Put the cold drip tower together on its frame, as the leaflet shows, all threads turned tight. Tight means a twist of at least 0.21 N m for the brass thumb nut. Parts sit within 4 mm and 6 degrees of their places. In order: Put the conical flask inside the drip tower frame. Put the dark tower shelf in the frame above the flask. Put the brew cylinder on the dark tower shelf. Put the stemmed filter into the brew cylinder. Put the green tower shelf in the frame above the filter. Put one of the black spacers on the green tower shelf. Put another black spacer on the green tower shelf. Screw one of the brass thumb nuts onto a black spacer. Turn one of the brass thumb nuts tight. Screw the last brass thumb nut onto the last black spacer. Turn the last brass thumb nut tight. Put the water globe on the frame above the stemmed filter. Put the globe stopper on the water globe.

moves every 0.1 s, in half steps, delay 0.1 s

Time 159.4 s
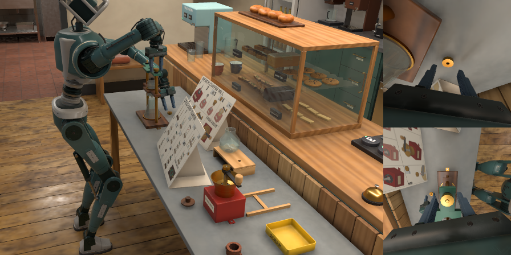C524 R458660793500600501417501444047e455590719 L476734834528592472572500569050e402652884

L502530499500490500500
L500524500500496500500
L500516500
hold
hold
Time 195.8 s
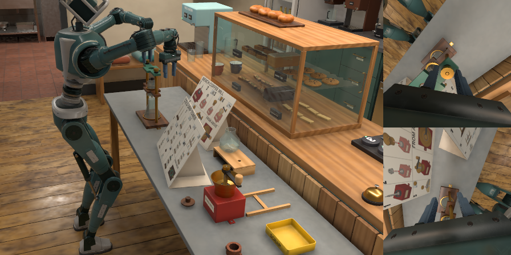C524 R477660771500600500430500429047e454598700 L442660834500600499543501590038e393604891

L500500500500398500500
L500502500500434500500
L500500500500474500500
hold
L500500500500500500479
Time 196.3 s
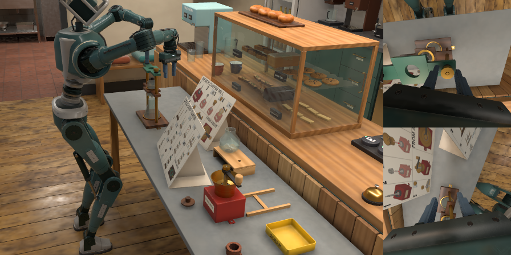C524 R477660771500600500430500429047e454598700 L442660834500600499495501600038e392601891

hold
hold
hold
L500500500500508500500
L500500500500542500500
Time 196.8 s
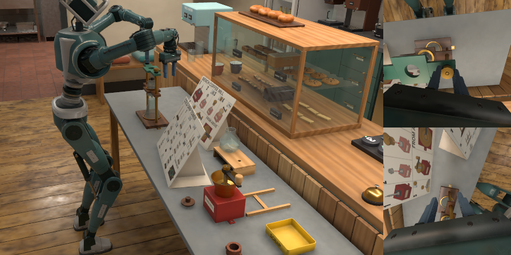C524 R477660771500600500430500429047e454598700 L442660834500600500496500600027e392602891

L500500500500580500500
L500500500500600500500e504514503
L500500500500604500500
L500500500500604500500
L500500500500604500500
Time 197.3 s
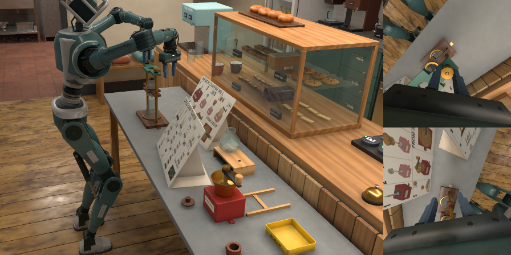C524 R477660771500600500430500429047e454598700 L442660834500600499571501570027e393606892

L500500500500604500500
L500500500500604500500
L500500500500604500500e504510500
L502500499500604500500
L502500499500604500500
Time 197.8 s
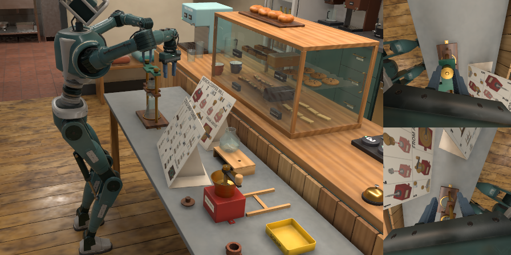C524 R477660771500600500430500429047e454598700 L442660834499600499599500484027e394610892

L502500499500604500500
L502500499500604500500
L502500499500604500500
L502500499500604500500e505508497
L502500499500606500500
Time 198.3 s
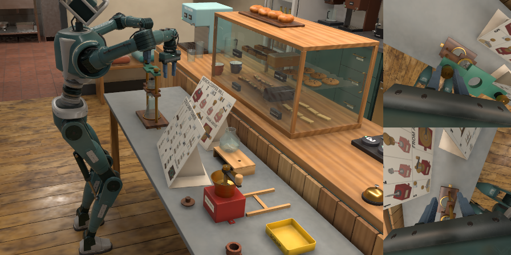C524 R477660771500600500430500429047e454598700 L441660834499600499546500411027e395614893

L502500499500606500500
L502500499500598500500
L502500499500562500500
L502500499500526500500
hold
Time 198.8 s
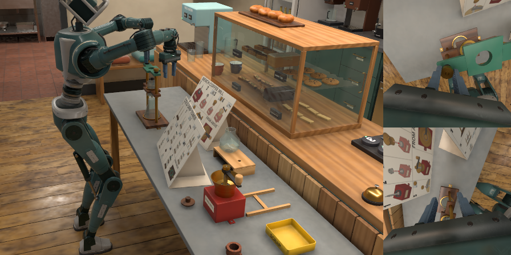C524 R477660771500600500430500429047e454598700 L441660834499600499483499401027e396617893

hold
L501500497500502500520
hold
hold
L500500500
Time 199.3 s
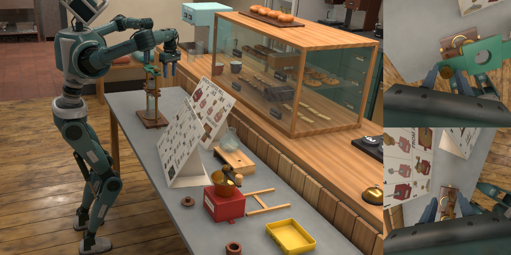C524 R477660771500600500430500429047e454598700 L442660834499600499482499402047e396617893

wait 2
L500490500
L500476500
L501460502500496500500
L502452504500490500500
L507452510500480500500
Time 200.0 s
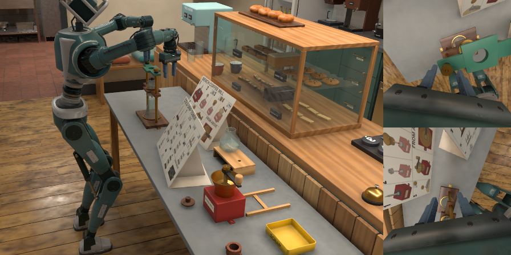C524 R477660771500600500430500429047e454598700 L442654834499600499484499401047e396613892

L509460518500472500500e492472497
L512468525500466500500e489474501
L514474529502466499500e486472503
L515482531502466499500e483470502
L515486531500466500500e484478503
